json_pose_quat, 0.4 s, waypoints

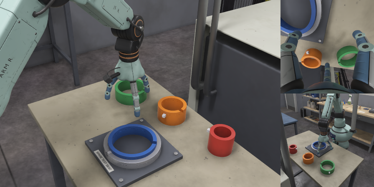R 405 348 950, 1 0 -100, 0 100 0, 142, tips 0 -79 147, 69 39 147, -68 39 147. Camera 202 -489 1539, 23 80 -55, 96 -27 0
{"arm": {"position": [0.405, 0.348, 0.950], "rotation": [0.006, -0.002, 1.000, -0.001], "gripper": 0.142, "thumb": [0.000, -0.079, 0.147], "index": [0.069, 0.039, 0.147], "middle": [-0.068, 0.039, 0.147]}}

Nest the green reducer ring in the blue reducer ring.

{"arm": {"position": [0.431, 0.458, 0.947], "rotation": [0.004, -0.094, 0.996, 0.004], "gripper": 0.124, "thumb": [0.000, -0.077, 0.146], "index": [0.067, 0.039, 0.146], "middle": [-0.067, 0.038, 0.146]}}
